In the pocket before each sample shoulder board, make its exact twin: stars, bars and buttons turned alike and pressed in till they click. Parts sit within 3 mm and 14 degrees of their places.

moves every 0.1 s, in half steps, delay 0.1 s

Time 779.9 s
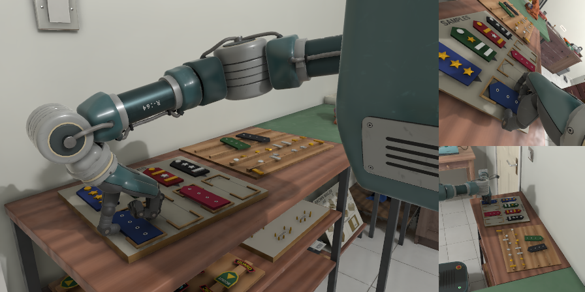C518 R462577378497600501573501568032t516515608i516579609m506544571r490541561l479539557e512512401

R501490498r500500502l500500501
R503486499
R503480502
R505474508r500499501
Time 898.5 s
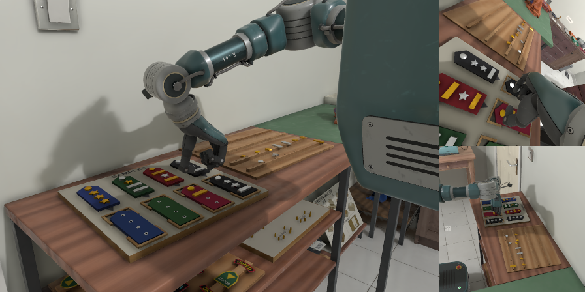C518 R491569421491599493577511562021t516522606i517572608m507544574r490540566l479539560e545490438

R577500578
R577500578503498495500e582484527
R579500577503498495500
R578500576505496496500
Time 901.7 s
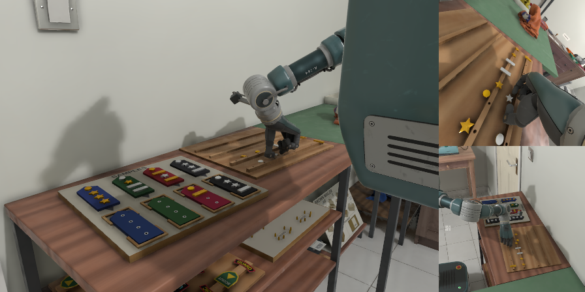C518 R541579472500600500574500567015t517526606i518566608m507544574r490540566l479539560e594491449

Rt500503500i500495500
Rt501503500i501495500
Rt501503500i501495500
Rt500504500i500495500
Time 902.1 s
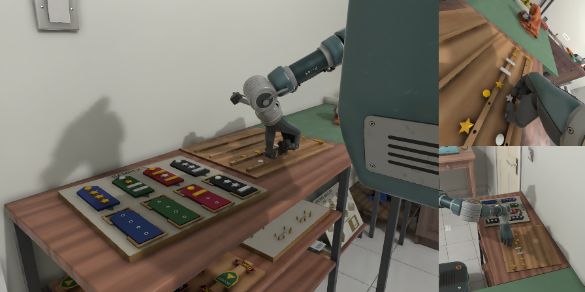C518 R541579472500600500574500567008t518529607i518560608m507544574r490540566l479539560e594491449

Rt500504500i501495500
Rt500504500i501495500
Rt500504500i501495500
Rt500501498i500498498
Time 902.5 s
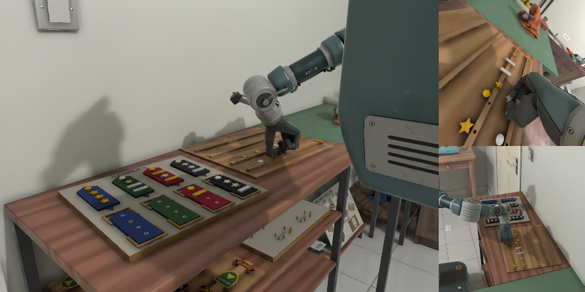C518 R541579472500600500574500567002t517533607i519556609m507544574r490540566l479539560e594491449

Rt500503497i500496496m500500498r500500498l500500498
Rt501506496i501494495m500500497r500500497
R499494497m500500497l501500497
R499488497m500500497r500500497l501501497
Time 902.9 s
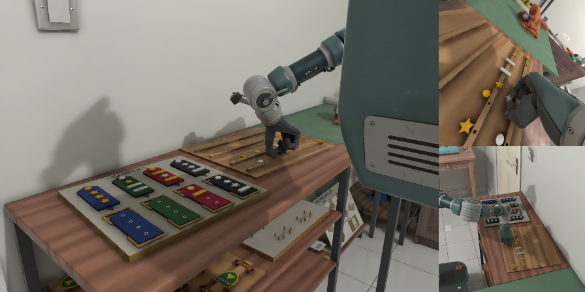C518 R541578472500600500574500567002t518533607i519556608m507544571r490540563l479539558e594491448

R499480494m500500497r500500497
R496476491m500500497l500500498
R488474478m500500497r500500497l500500498
R476474462
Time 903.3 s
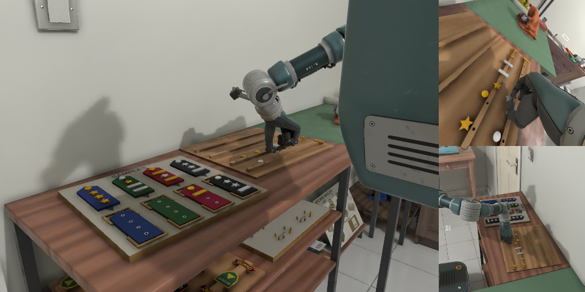C518 R540575471500600500574500567002t518533607i519556608m507544568r490540561l479540555e595490448

R463478442501498498500m500500497r500501497l500501498
R453484424
R445492414m500500497r500501498l500501498
R441496409500498500500
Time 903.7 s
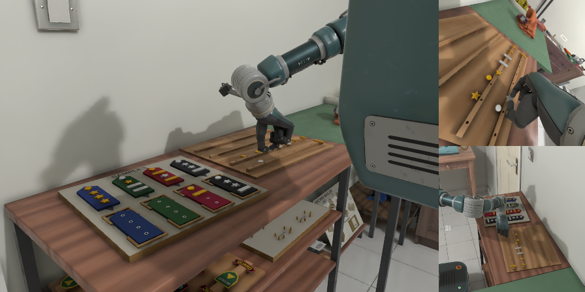C518 R532571459500600501574499568002t518533607i519556608m507544565r490541558l478540553e588488449

R442498408e422502494
R443500406m500501499r500501499l500501499e419502490
R443500406497498501500e420506486
R442500408
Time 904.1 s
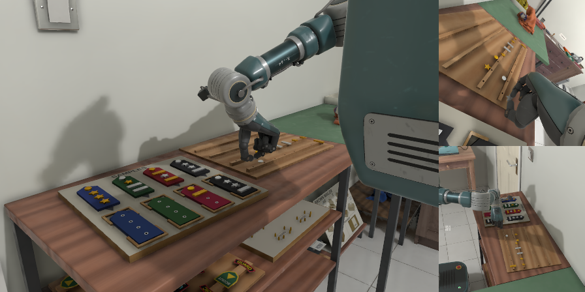C518 R520571440500600501573499569002t518533607i519556608m507545563r490541557l478541551e572489447

R440500407500498500500r499502499e411496473
R440502407500498500500e403490464
R440504407500498500500e406496458
R442506411500498500500e410496452
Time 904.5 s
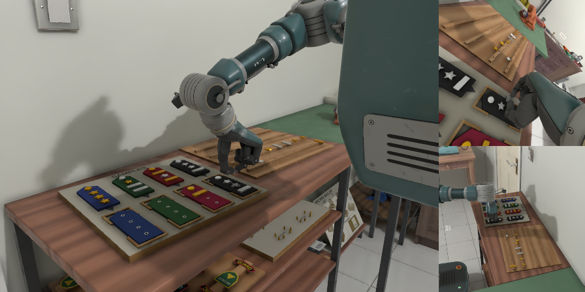C518 R507571421500600500572500570003t518533607i519556608m507545563r490543556l478542551e553489441

R448508416e418492450
R455508428e434498455
R467506447e454508467
R478506463500498500500e470510477
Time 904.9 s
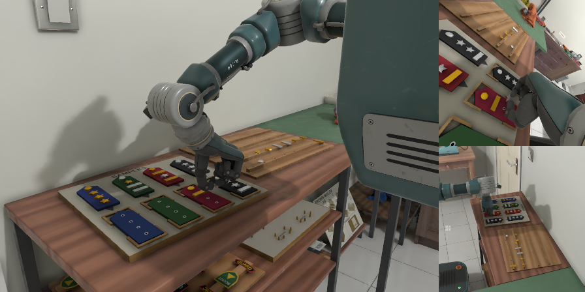C518 R497573405500600501571499570003t518533607i519556608m507545563r490543556l478542551e536488431

R488504481
hold
R499500497499500502500
hold
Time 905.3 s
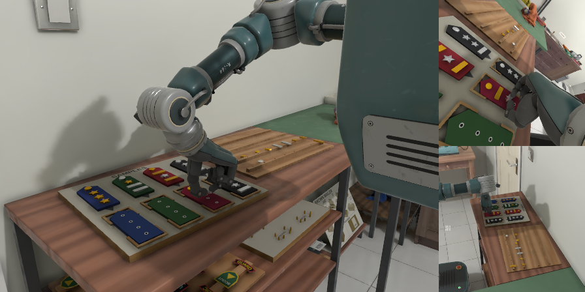C518 R495574401500600501571499571003t518533607i519556608m507545563r490543556l478542551e531489428

hold
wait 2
R503502499500498500500
R504508500500496500500
R504510498500496500500
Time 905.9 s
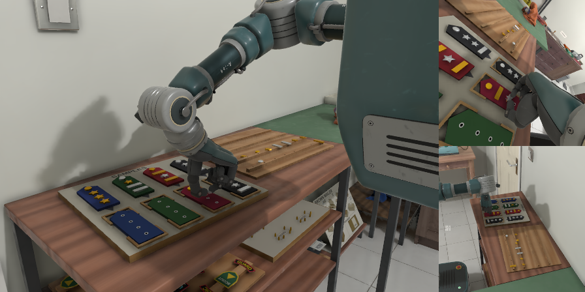C518 R495574402500600500570500571003t518533607i519556608m507545563r490543556l478542551e532489428

R501510498
R499506497
hold
hold
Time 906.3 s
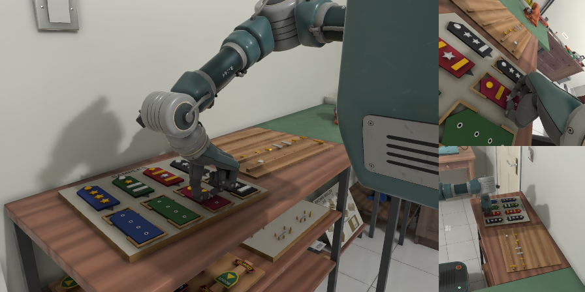C518 R495576402500600500569500572003t518533607i519556608m507545563r490543556l478542551e532490428

Rt500504497i501495497
R501500498t500501499i500498499
Rt500499500i500501500
Rt500498500
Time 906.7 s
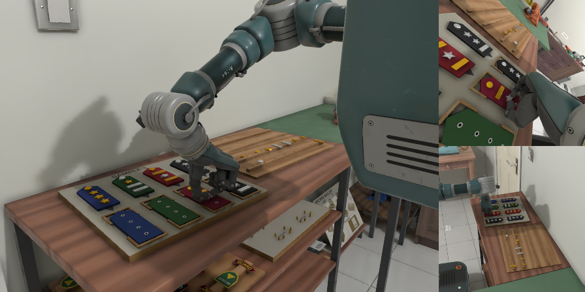C518 R495576402500600500569500572003t518533607i519556608m507545563r490543556l478542551e532490428

R499500497t500497500i500502500
Rt500495500i499507500m500499503r500498502l500499502
Rt499491501i498512500m500499506r500499504l501498503
Rt499493501r500498507l501498506
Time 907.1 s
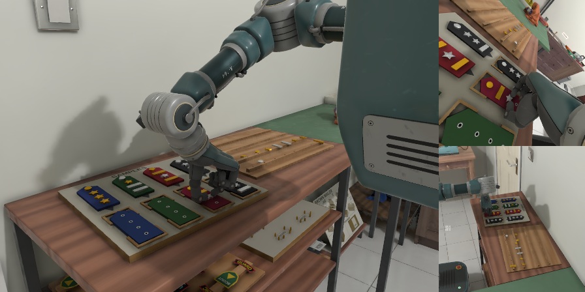C518 R495576402500600500569500572007t518530607i518559608m507545563r490543556l478542551e532490428

Rt499497499i499506499m499500506l501499503
Rm499500505r500499503
Rt500501499m500500505r500500502l500500502
Rr500500502
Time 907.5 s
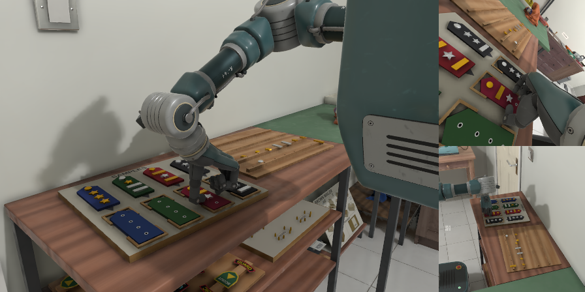C518 R495576402500600500569500572018t517524607i517569608m506544571r490541563l478540556e532490428

R501496498
R501490498r500500502l500500502
R498484496499500502500
R481486486489500510500l501500501
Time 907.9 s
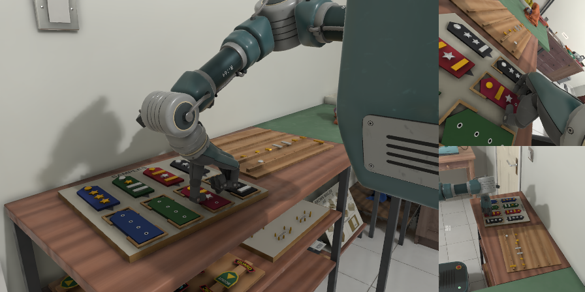C518 R495575402500600500569500572017t517524606i517569607m507544574r490541565l478540558e532490428

R468494476480500518500r500499501
R474510482484500514500
R489524491
R498530496499500502500
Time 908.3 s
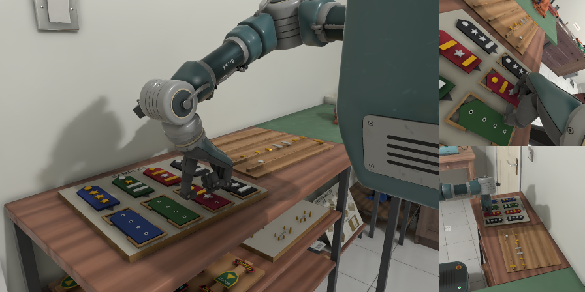C518 R490574398491599490568513572017t517524606i517569607m507544574r490540566l479540559e534490430

R499534494i500501502
R496532495i499501504
Ri499503507
hold
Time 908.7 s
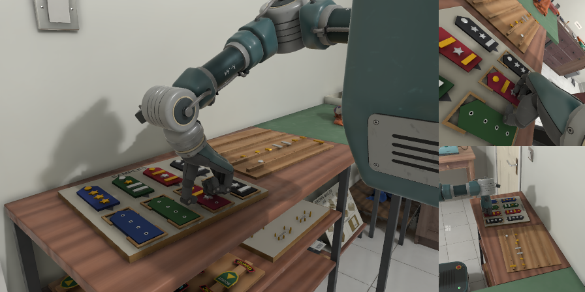C518 R491577399491599492569512571016t517524606i518567601m507544574r490540566l479540559e533492430

Ri498504509
R494522494t499496500i497509510
R494504494t498490502i496518512
R496488495i496520511
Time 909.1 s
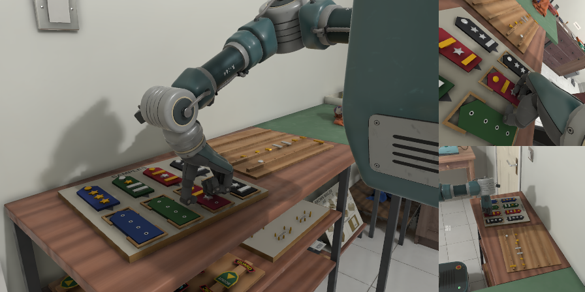C518 R491576399491599493569512571017t517524606i518568603m507544574r490540566l479540559e533492429

R499486497i496520508
R506492499i497518504
R509490501i498515502
R511488505499502502500i499509500
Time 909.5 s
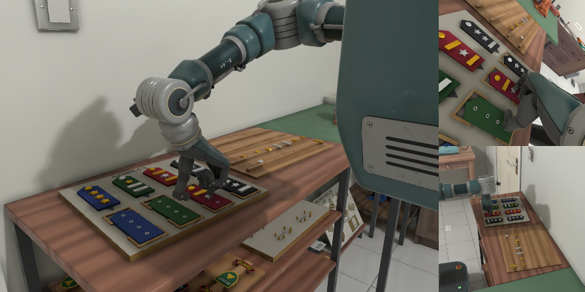C518 R489573398491599491568513572034t515515608i515583613m507544574r490540566l479540559e534490430

R518482516500508500500i501495497
R529482529501516498500i502489497
R544484551501524498500i501490497
R560488567501532498500
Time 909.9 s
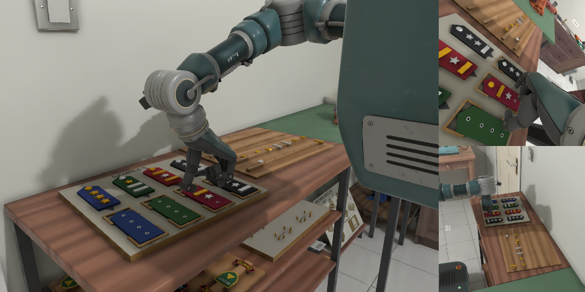C518 R493570402490599491572513568035t515514608i515585611m507544574r490540566l479540559e538488433

R569494578502536497500i500498499
R573498580502538497500i500499500e578494537
R573500580502538497500e585490534
R574500583502540497500
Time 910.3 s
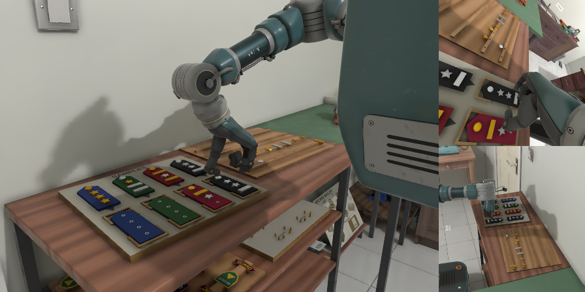C518 R507569418490599494587512548033t515514608i515580610m507544574r490540566l479540559e554486441

R572500585503540495500
R572500585503540495500
R572498582502538497500
R572498582500538496500
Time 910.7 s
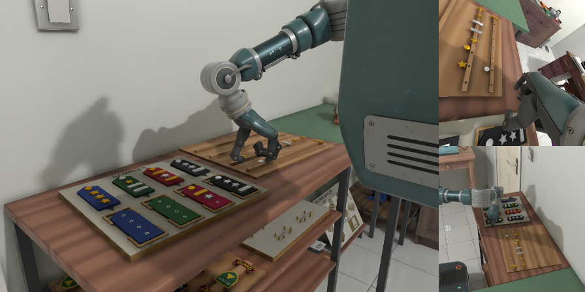C518 R522569436491600498597509522033t515514608i515580610m507544574r490540566l479540559e572486447

R574498583500540496500
R572500585500540496500e564502502
R571500583502540497500
R571500583502538497500
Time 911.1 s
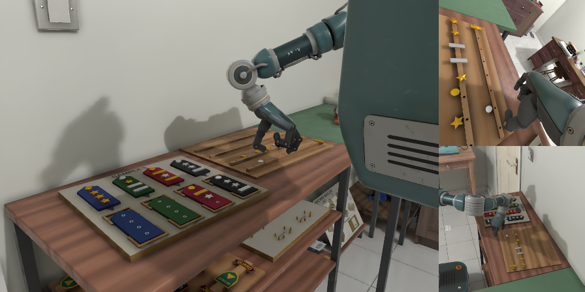C518 R537569454494600500600506493033t515514608i515580610m507544574r490540566l479540559e588487448

R574500583500538496500
R574500583500538496500
R572502582500540496500
R571504583500540496500
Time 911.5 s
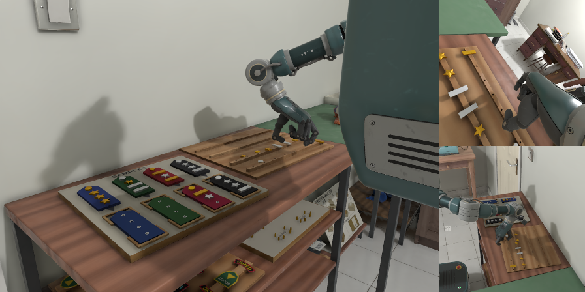C518 R553569472496600501594504466033t515514608i515580610m507544574r490540566l479540559e597489448

R572506585499538497500
R572510582499538497500e482524506
R565512573499536497500e471528506
R555514564499530497500e457532504
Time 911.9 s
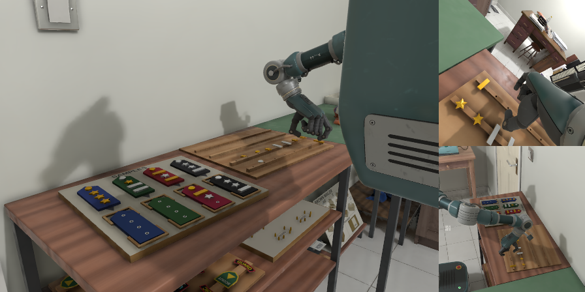C518 R568571490499600500580501440033t515514608i515580610m507544574r490540566l479540559e598493448

R542512547501522498500
R528508531502514497500
R515504514501508498500
R505502503
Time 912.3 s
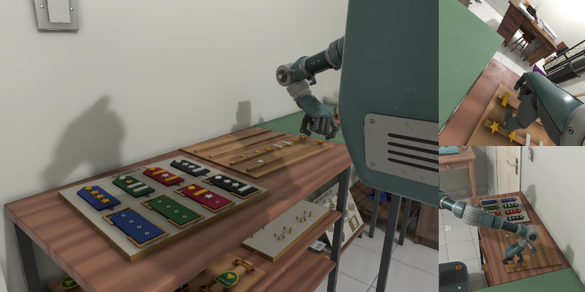C518 R578574502500600499568499427033t515514608i515580610m507544574r490540566l479540559e590500449

hold
hold
hold
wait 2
R500506496503498499500t501505498i501495498
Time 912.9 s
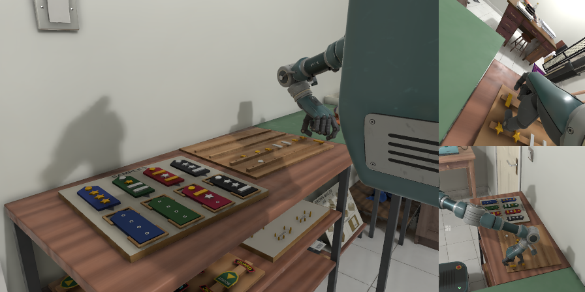C518 R578574502500600499568499427033t515514608i515580610m507544574r490540566l479540559e590500449

R503514495503496499500
R503516495500496500500
R502510497t501505499i501496499
Ri501495500
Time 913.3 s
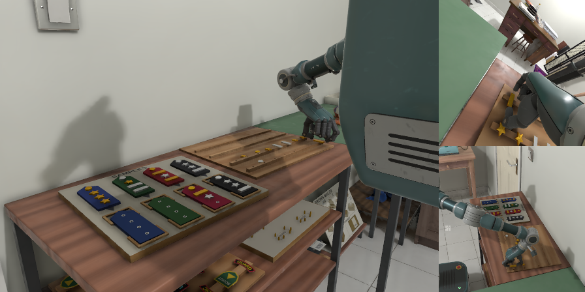C518 R578577502500600500569500428025t516519606i516575608m507544574r490540566l479540559e590501449

Ri501495500
Ri500495500
R500498496t500501500i500495500
Rt500502500i500495500
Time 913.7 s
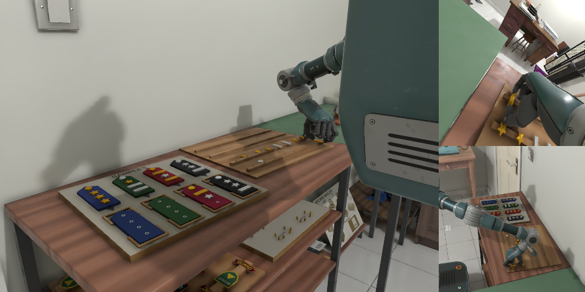C518 R578577502500600500569500428018t517523606i517568608m507544574r490540566l479540559e589501449

Rt501503501i500500499
Rt500501500i500499499
Rt500503499i501496498m500500498r500501498l500500499
Rt500505498i501493498m500500497r500500497l500500497
Rm500500497
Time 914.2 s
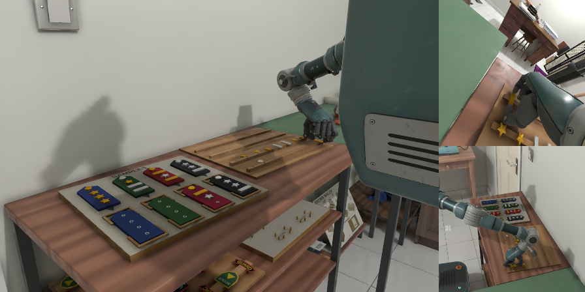C518 R578577502500600500569500428017t517524607i517568608m507544574r490540566l479540559e589502449

Rt500506498i501492498m500500497r500500497
Rm500500497r500500497l501501498
R500496496m500500497l501501498
R500492496m500500497r500500497l501501498
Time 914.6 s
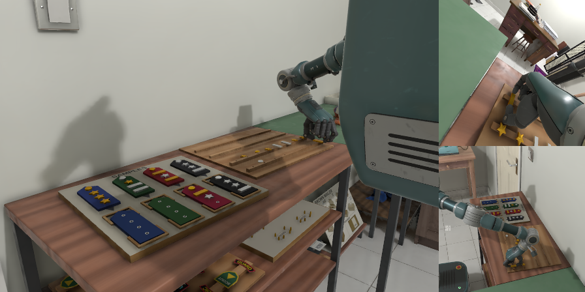C518 R578577502500600500570500428017t517524607i517568608m507544570r490540562l479540556e589501449

R499486494m500500497l500500498
R498480492m500500497r500501497l500500498
R492476483500494500500
R481474470500488500500m500500497r500501498l500501498
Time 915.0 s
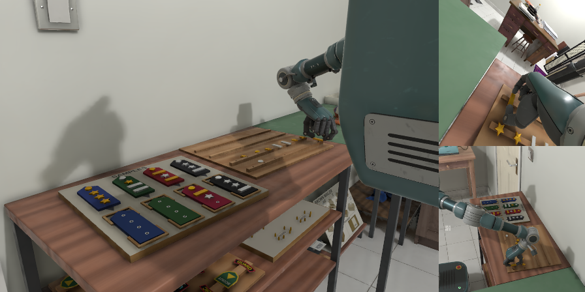C518 R578575502500600500570500428017t517524607i517568608m507544566r490540559l479541553e590500449

R467476451500482500500
R454482434500474500500
R442488422500468500500m500501499r500501499
R435494415500464500500
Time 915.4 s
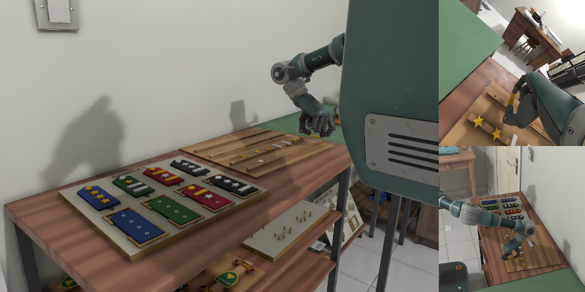C518 R572571493500600500578500438017t517524607i517568608m507544563r490541557l478542552e597494448

R433498410500464500500
R433500410499464502500t500506497r499501499e486484501
R433498410499464502500
R433498410498462499500
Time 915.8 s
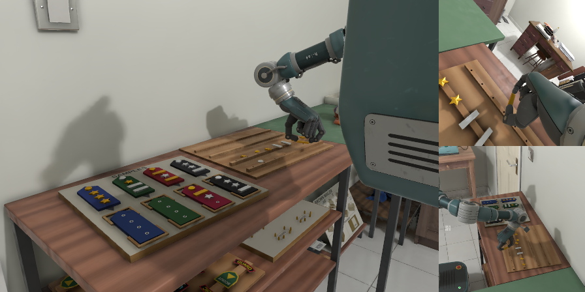C518 R556570473500600501593500463018t517524607i517568609m507545562r490542556l478542551e597489448

R433498410498462499500
R433500410497464501500
R433500410499464502500
R433498410500462500500e436490498
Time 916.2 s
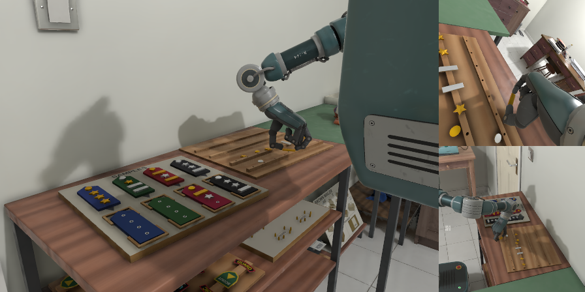C518 R544570457500600500599500486018t517524607i517568609m507545562r489542556l478542551e590488448

R433498410500462500500e426488494
R432498411499464502500
R434498412499464502500
R435498411498464499500
